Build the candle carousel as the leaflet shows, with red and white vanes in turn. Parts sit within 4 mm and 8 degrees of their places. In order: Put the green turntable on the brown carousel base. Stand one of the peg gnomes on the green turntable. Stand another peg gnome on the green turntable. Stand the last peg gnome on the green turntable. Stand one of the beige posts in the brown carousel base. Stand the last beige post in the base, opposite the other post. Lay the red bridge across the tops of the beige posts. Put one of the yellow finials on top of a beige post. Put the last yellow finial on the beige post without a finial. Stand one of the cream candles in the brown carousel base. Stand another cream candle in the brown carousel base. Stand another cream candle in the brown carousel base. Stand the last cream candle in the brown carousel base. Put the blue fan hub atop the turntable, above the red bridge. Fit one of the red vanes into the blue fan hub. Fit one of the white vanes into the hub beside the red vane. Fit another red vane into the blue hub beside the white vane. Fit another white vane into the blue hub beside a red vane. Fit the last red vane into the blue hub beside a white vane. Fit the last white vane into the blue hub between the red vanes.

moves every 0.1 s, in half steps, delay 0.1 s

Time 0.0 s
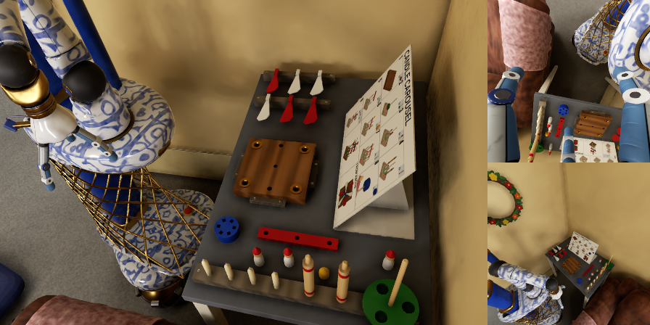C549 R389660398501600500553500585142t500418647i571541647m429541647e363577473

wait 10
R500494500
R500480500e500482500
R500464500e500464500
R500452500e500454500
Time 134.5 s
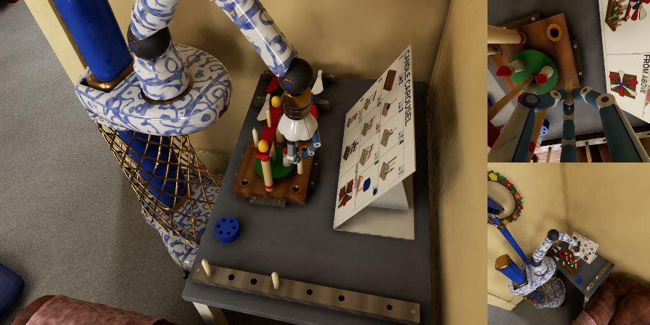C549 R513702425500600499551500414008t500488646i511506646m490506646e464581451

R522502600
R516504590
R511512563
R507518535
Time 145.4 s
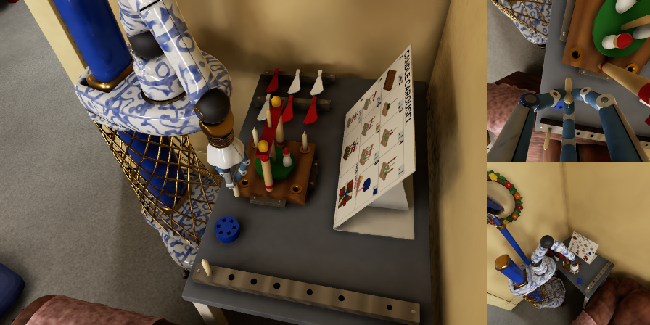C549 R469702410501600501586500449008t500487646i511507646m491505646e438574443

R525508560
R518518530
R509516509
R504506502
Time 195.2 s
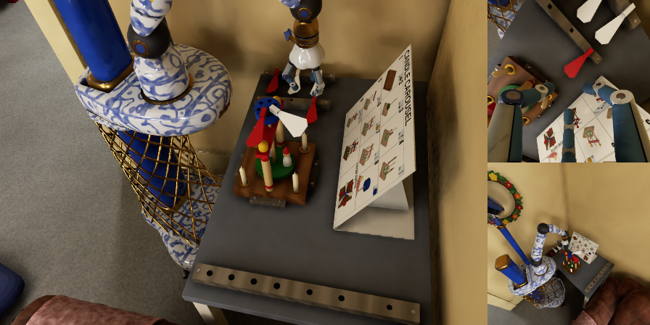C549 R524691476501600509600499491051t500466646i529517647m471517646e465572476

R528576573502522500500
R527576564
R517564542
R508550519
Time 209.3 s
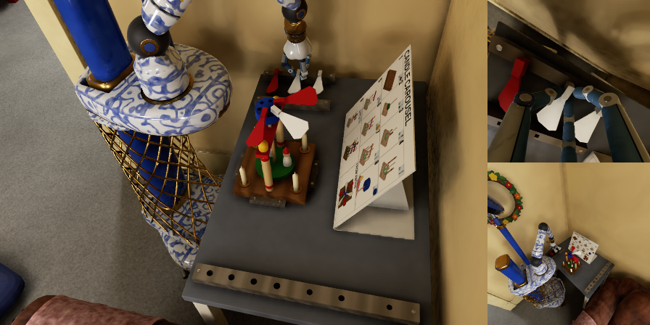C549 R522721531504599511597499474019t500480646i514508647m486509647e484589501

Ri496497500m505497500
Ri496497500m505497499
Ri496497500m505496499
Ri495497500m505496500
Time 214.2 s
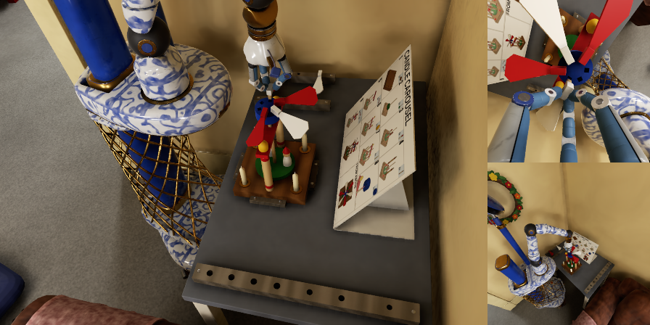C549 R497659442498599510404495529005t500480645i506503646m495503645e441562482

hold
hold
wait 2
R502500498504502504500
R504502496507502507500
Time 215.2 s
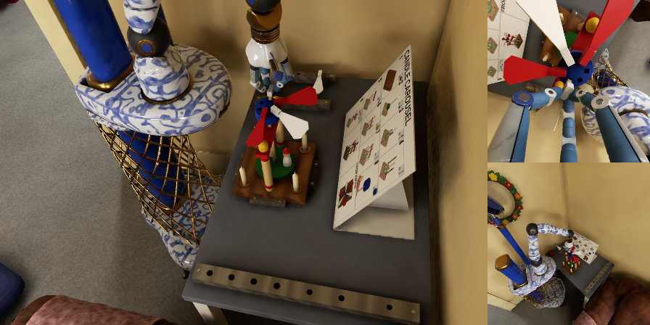C549 R497659442495599513405491529005t500480645i506503646m495503645e444563482

hold
R500500500
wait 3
R500502500
R498506500
R498510500
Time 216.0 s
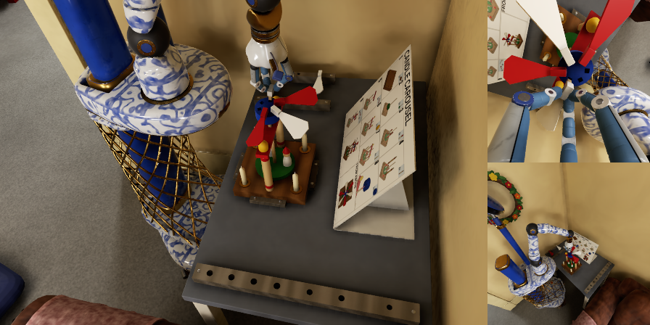C549 R497659442495599513405492529005t500480645i506503646m495503645e445563482

R500512500
R500512502
R500512502
R498510502
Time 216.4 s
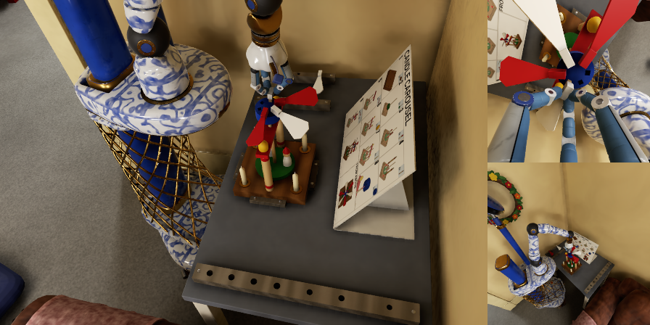C549 R497662442495599513405491529005t500480645i506503646m495503645e445563482

R500510502
R500510500
R500506500
hold
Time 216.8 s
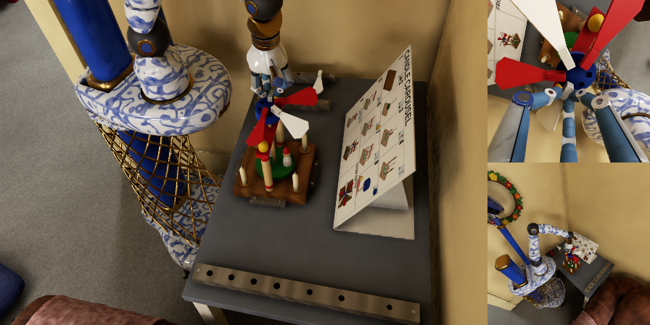C549 R497664442495599513405492529005t500480645i506503646m495503645e447563481

hold
Rt500493499i503502501m496502501
Rt500492499m496502502
Rt500493498
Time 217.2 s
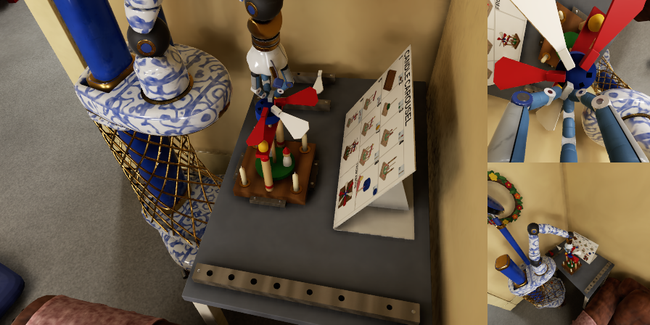C549 R497664442495599513405492529008t500478645i507503646m494503645e447563481

Rt500492500
Rt500497501
Rt500500502
hold
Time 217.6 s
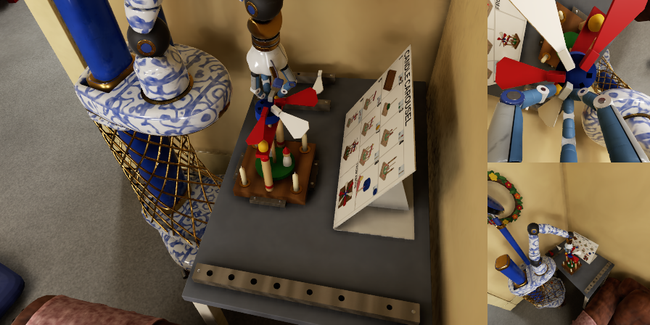C549 R497664442495599513405492529017t500470645i508505647m492505647e447563481

Rt500502501
hold
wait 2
R500482500t500503501i513508500m487508500
R502466502500498500500t500497501i518510500m482511500
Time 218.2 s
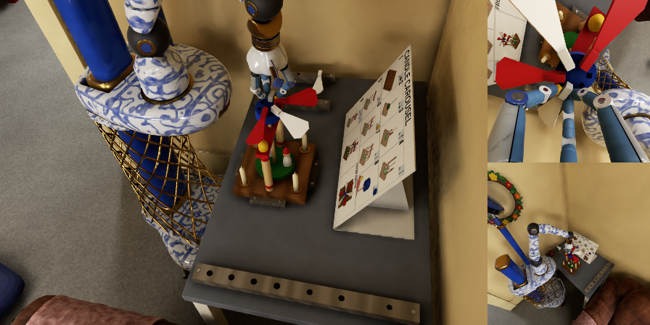C549 R497664442495599513405492529015t500472646i509505647m492505647e447563481

R500464524500490500500t500493500i519511500m481511500
R500474548498480500500
R500480566498464500500
R498486570496450500500t500499500
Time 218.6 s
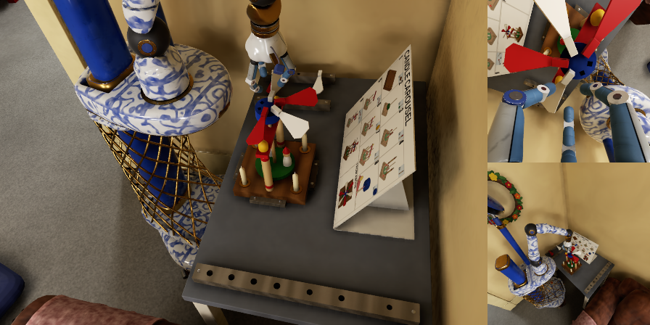C549 R497658447495599512403492523047t500467647i527515647m474515647e440562483

R498494572496440500500
R498496572496438500500
R496500572498438498500
R494506570498438498500
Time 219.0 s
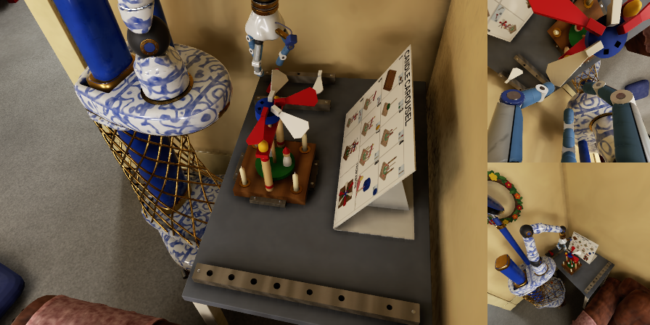C549 R497656462491599505402492483051t500466647i529517647m471517647e433560484

R492518566498438498500
R493530562498436498500
R495540556500438496500
R499546554500438496500
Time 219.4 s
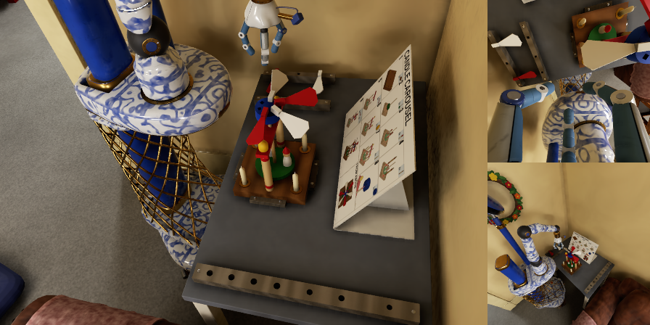C549 R495660476492600499420493441051t500466647i529517647m471517647e429560485

R502548552500438496500
R504546552500438496500
R506546553500438496500
R506546553502438496500
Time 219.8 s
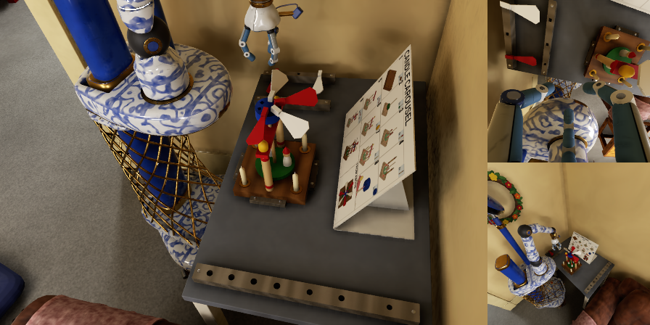C549 R496670487496600496454494412051t500466647i529517647m471517647e432560488

R507544555503438494500
R508544553503438494500
R508544553504438496500
R507542555504438496500
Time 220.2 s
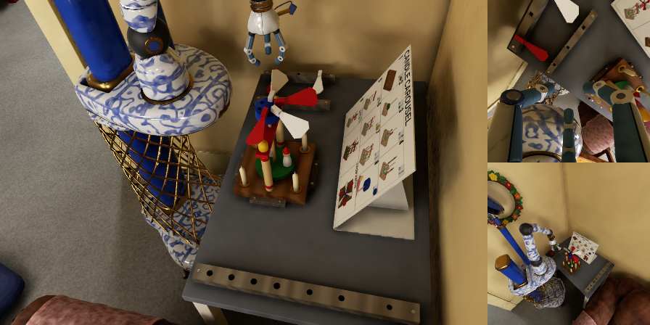C549 R497679499501600495498495400051t500466647i529517647m471517647e438561492

R507542555504438496500
R508542553504438496500
R510544553506438497500e538516525
R510544553506438497500
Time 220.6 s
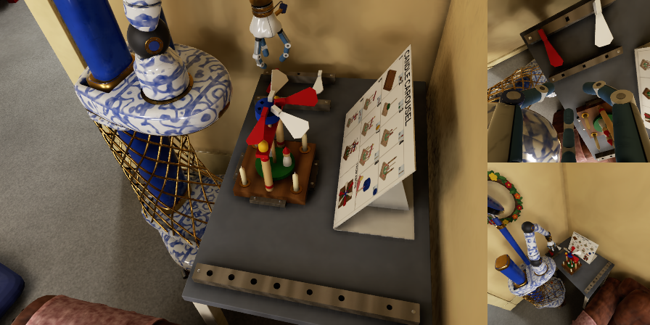C549 R499688510505600499542497409051t500466647i529517647m471517647e446564497

R508544553506438499500
R508542553506436499500
R510544553506436499500
R509546555506438499500
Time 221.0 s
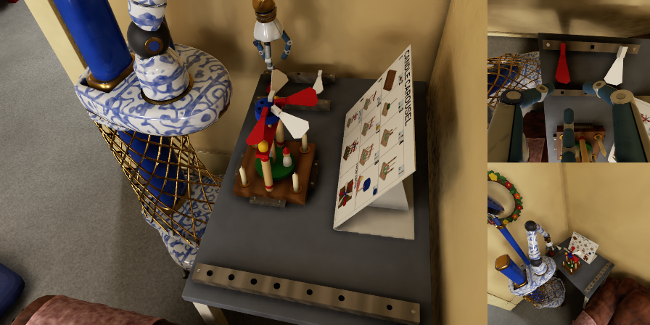C549 R501698521505600504578499437051t500466647i529517647m471517647e456568501

R510548553506448499500
R510550551504460500500
R507546537502478500500
R502540520
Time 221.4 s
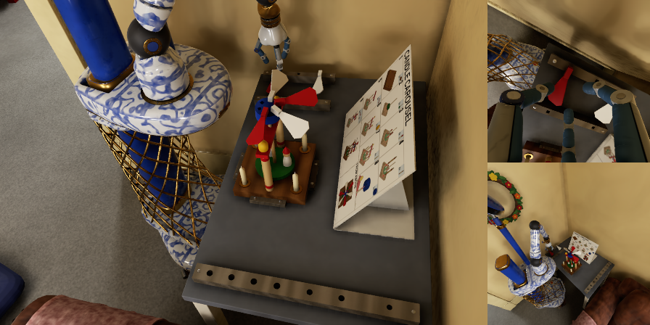C549 R503708533503600509596500471051t500466647i529517647m471517647e467575505

R499524506
hold
hold
hold
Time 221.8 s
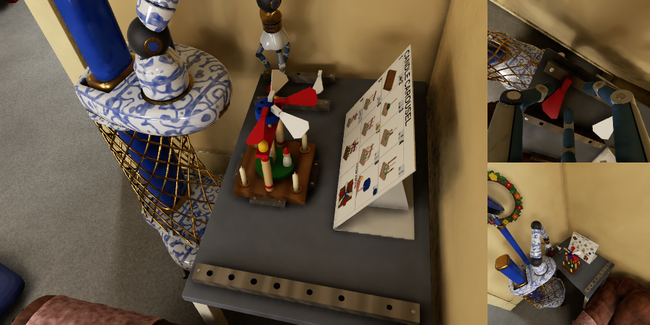C549 R503714536503600509597500474051t500466647i529517647m471517647e471579508

hold
R500516498502500500500t500505500i496498500m505497500
R500532498
R500538500t500505500i496498500m505497500
R500532502t500505500i496497500m505497500
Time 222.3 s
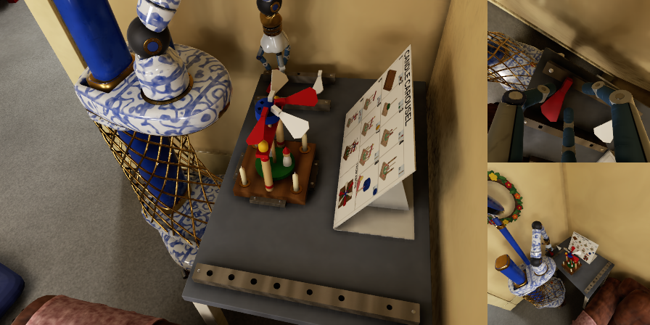C549 R504717535503599510596500474045t500470647i527515647m474515647e474581508

R498518500t500505500i496497500m505497500
R500506498t500505500i496498500m505497500
Rt500505500i495498500m505497500
R500500500t500505500i495498500m505497499
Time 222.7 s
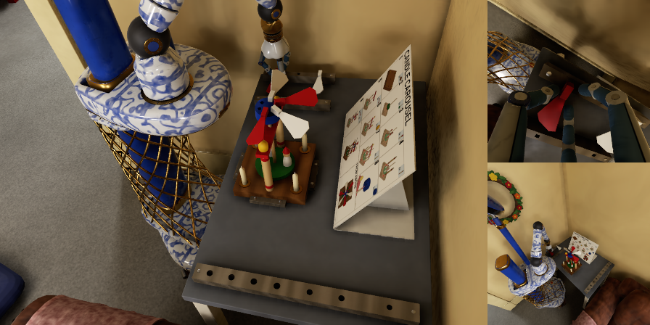C549 R504721535503599510597500474033t500475647i522513647m479512647e477584509

Rt500505500i496497500m505497499
Rt500505500i496497500m505497500
Rt500499500i496497500m504498500
Rt500499500i495498500m504497500
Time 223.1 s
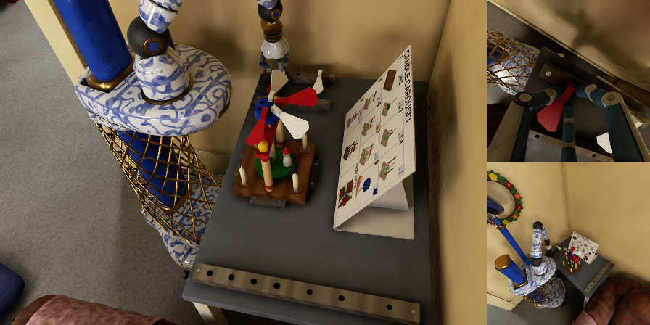C549 R504721535503599510597500474022t500481647i518510647m485509647e477584509

Ri495498500m505496500
Ri495497500m505497500
Ri495497500m505497500
Ri495497500m506496499
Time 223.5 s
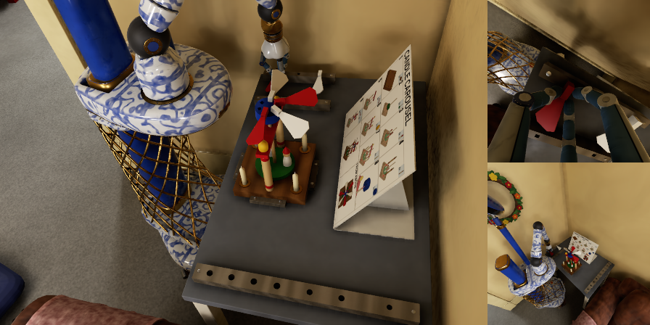C549 R504721535503599510597500474016t500479647i512507647m489507647e477584509

Ri495497500m506496499
Ri495497499m505496499
Rt500502499m502498499
Rt500509496i490494493m510493493
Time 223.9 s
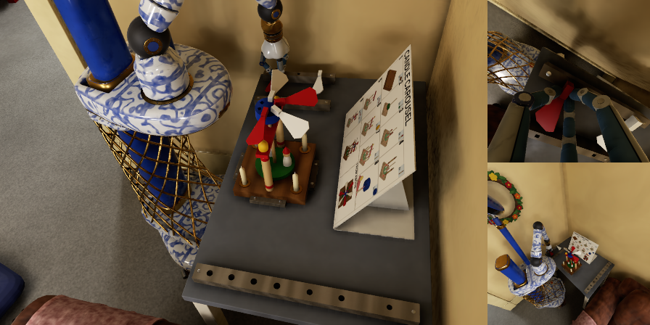C549 R504721535503599510597500474010t500478647i508505647m494505648e477584509

Rt500517492i482490487m518489486
R500498500t500521489i476486481m524485480
R500492500t500520490i477487482
R500484498m522487482
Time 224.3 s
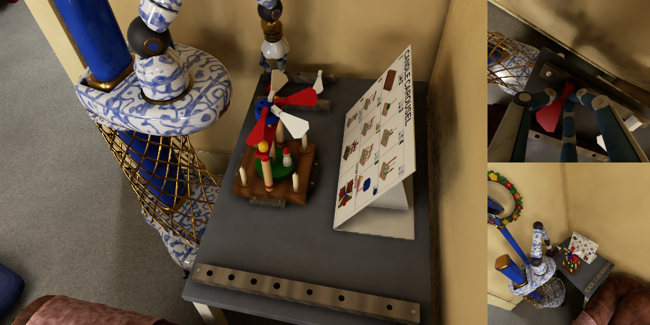C549 R504721535503599510597500474005t500481646i506503646m496503646e477584509

R498474498
R500470498
R500480500
hold
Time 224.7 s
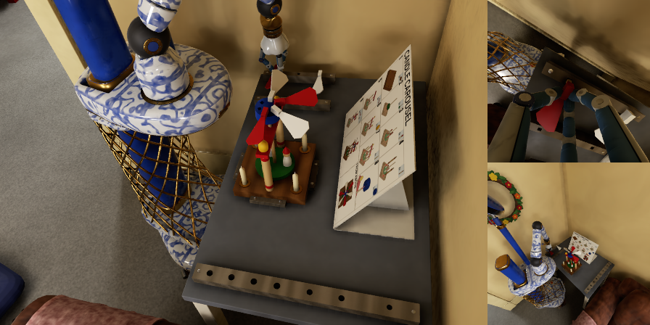C549 R503717535503599510597500474005t500481646i506503646m496503646e474581508

hold
hold
R492482479500504500500
R484464456500512500500
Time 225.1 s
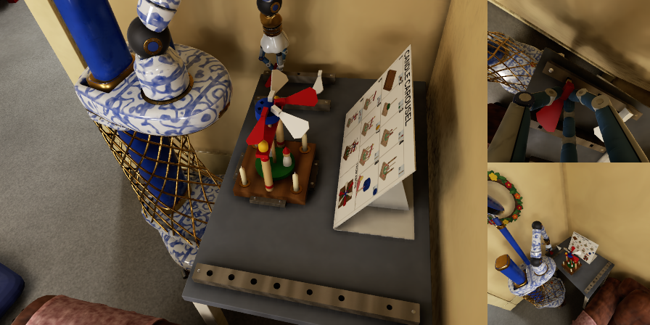C549 R503716535503599510597500474005t500481646i506503646m496503646e473581507

R477450436498530500500
R474442424496548502500
R475440422496558504500
R473438421496560504500
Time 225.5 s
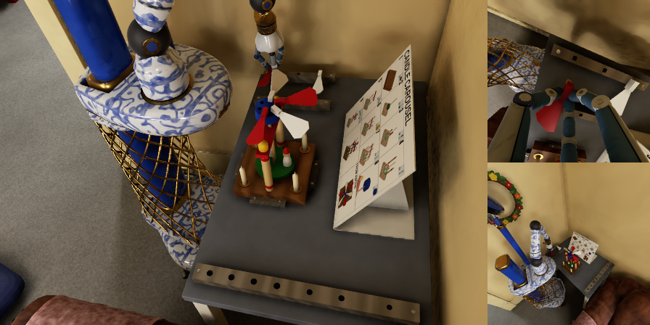C549 R499707523505600509589500455005t500481646i506503646m496503646e463572501

R473438421494560505500
R473438419494560505500
R475440420496562506500
R475440418496562506500
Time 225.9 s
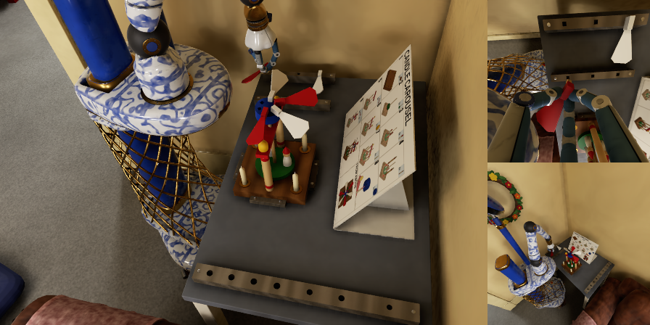C549 R494694507505600504562500422005t500481646i506503646m496503646e447564494

R477440418495562508500
R479440416495562508500
R483440414497562506500
R487444413497562506500
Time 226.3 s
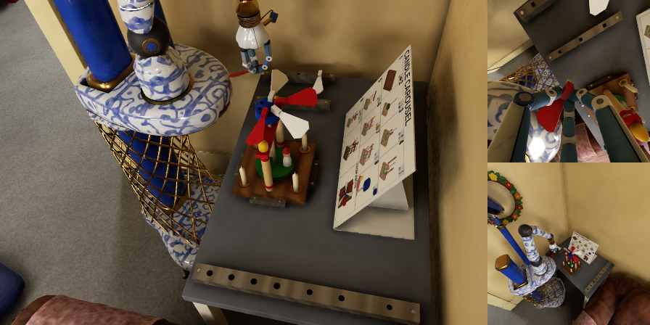C549 R489681490502600501522501403005t500481646i506503646m496503646e431560487

R490446411497562508500
R494448409499562508500
R498450407499560506500
R502454406499560506500
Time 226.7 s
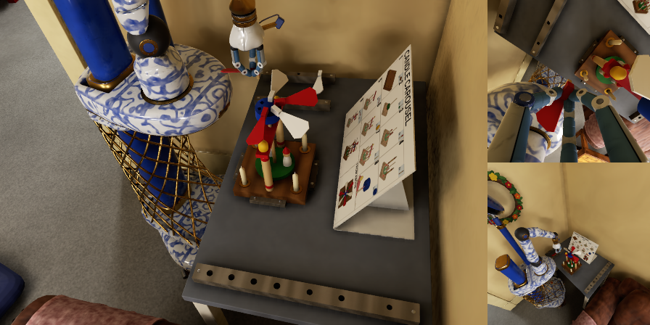C549 R486670471498600502478502402005t500481646i506503646m496503646e423559484

R508458402499562506500
R510460403501560506500
R512468407502548504500
R511478417500534504500
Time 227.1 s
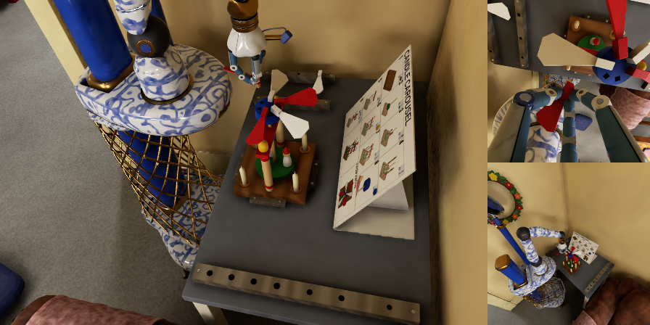C549 R487661452496600505439502421005t500481646i506503646m496503646e427560482

R509494445500518502500
R507508468498508500500
R503510488498502500500
hold
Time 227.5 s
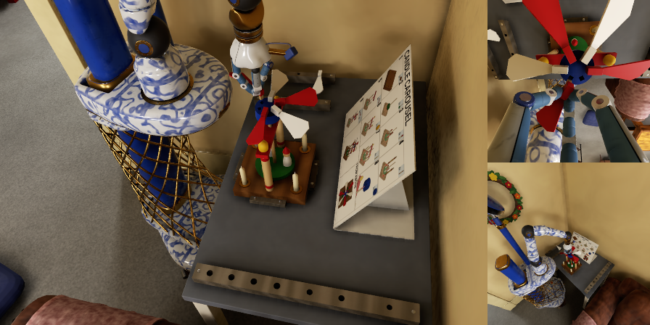C549 R489659439496600507426501432005t500481646i506503646m496503646e435561480

R500500500
hold
hold
hold
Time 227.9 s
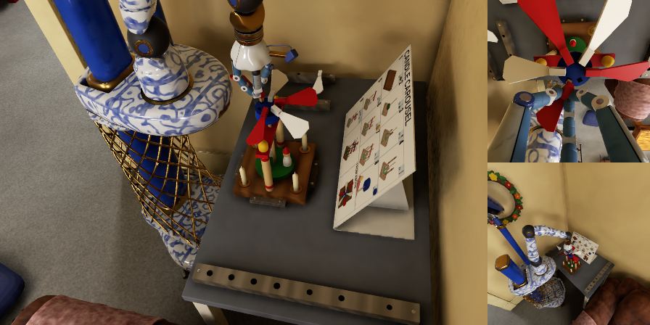C549 R489659439495600506426501432005t500481646i506503646m496503646e435561480

hold
R500502500
hold
R500506500
R500508502
R500512502
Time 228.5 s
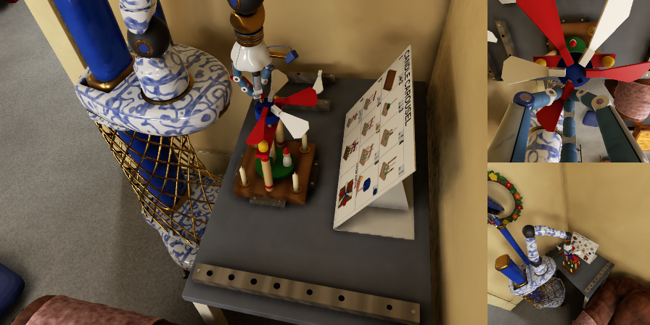C549 R489660439495600506426501432005t500481646i506503646m496503646e436561480

R498512502
R498512500
R500510500
R500510500
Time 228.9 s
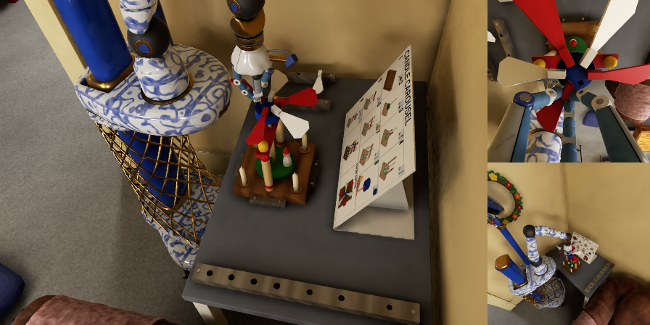C549 R489663439495600506426501432005t500481646i506503646m496503646e437561480

R498510502
hold
R500502500
hold
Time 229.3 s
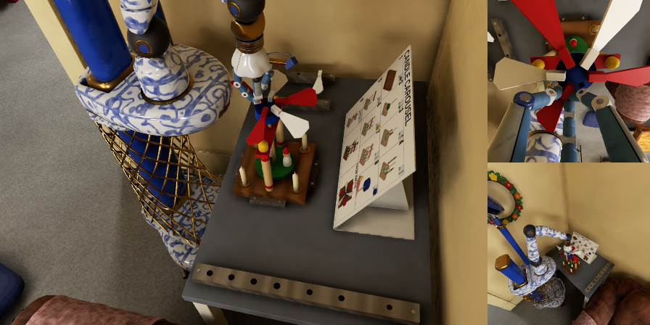C549 R489664439495600506426501432005t500481646i506503646m496503646e437561480

hold
hold
Rt500494500i502502501m496501501
Rt500492499m496502501
Rt500494498
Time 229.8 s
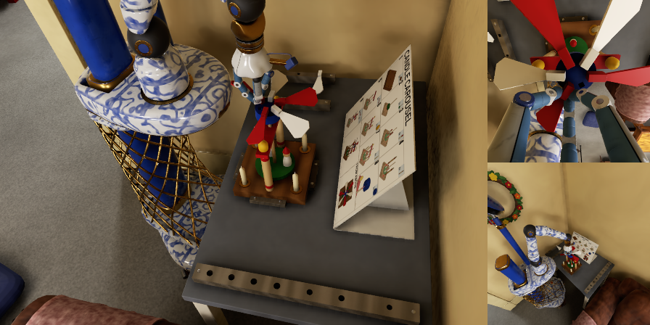C549 R489665439495600506426501432006t500480646i506504646m495503646e437561480

Rt500493498m498501500
Rt500496501
Rt500498502
hold
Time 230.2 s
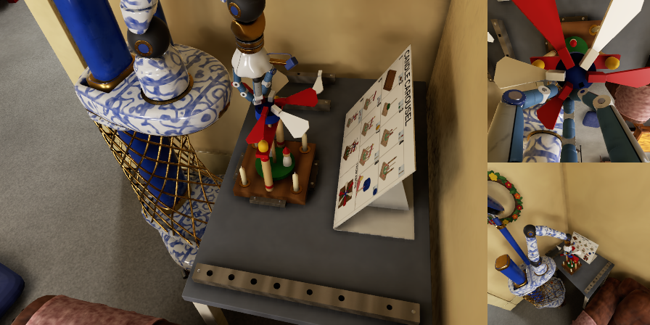C549 R489665439495600506426501432016t500470646i508505647m492505647e437561480

Rt500501501
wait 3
R502476500t500504500i513507500m487507500
R506456504t500498500i518510500m482510500
R518454528500494500500t500494500i520511500m481511500
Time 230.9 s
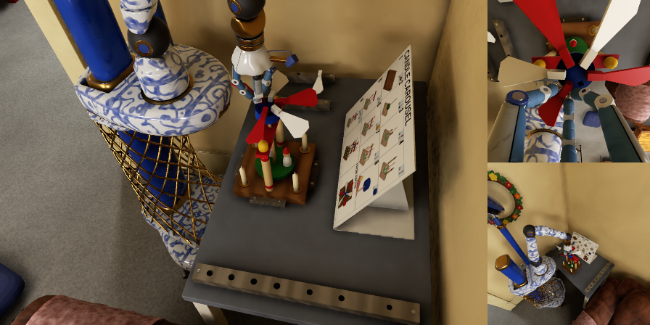C549 R489661439495600506426501432022t500473647i513508647m487507646e437561480

R531468555500484500500
R543486580498464498500
R548500596498446496500
R547514604498438496500
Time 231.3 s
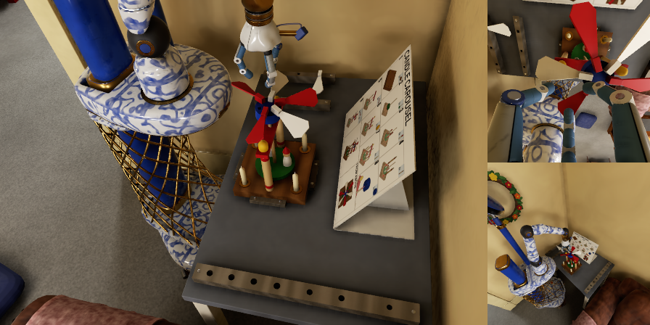C549 R496656452495600504440501420051t500466647i529517647m471516647e433560482

R547522604498436496500
R545530604499434494500
R544536602501434494500
R544542598503434494500
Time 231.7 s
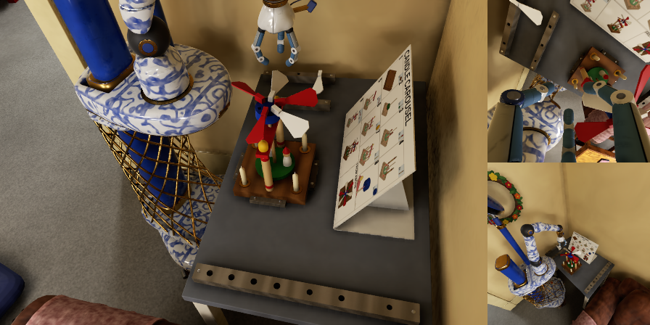C549 R506661474498600500483500401052t500466647i530517647m471517647e436561485

R546548594503434494500
R546554592503434494500
R547560588503434494500
R549564582504434494500
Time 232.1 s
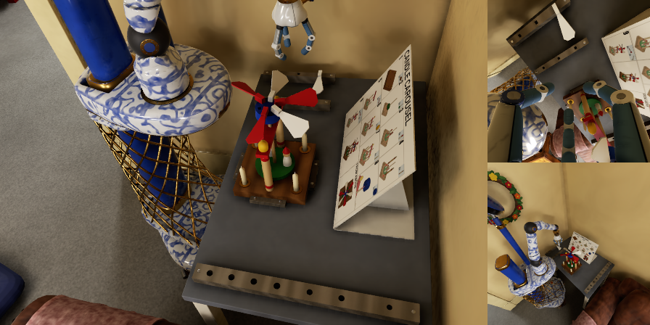C549 R515671493501600500530500405052t500466647i530517647m471517647e446563490

R552570579504434494500e570532530
R552574573507436493500
R552578569506436495500
R553582565506434495500
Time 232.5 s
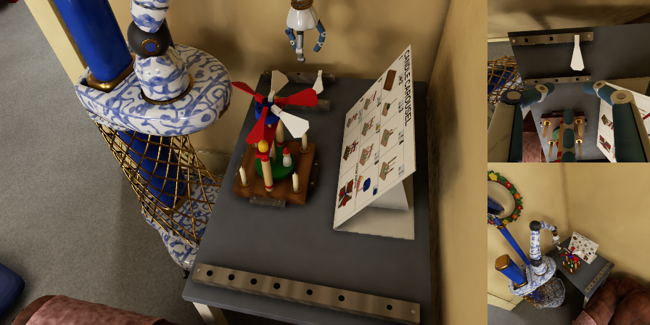C549 R526686510503600504571500429052t500466647i530517647m471517647e461570496

R553584561506436495500
R549586556506442497500
R546586548504452496500
R532574531504472496500
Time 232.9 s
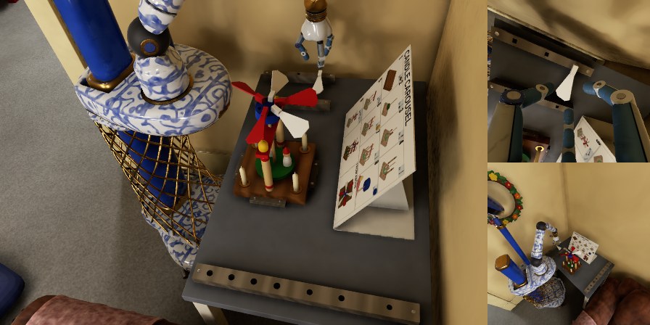C549 R536703523502600508594501466052t500466647i530517647m471517647e478583499

R515556513
R506532503502498498500
hold
hold
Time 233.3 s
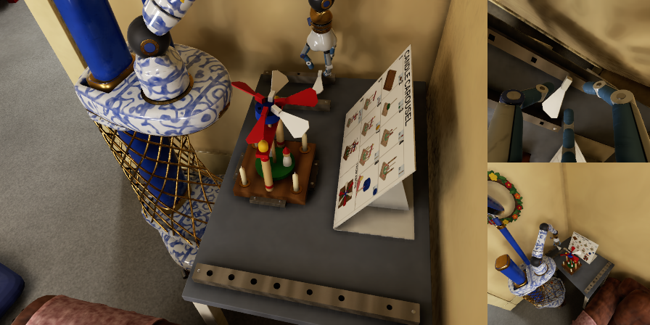C549 R540713526502599510597500474052t500466647i530517647m471517647e486592500

R498500498
hold
hold
hold
R500516500t500505500i495497500m504498500
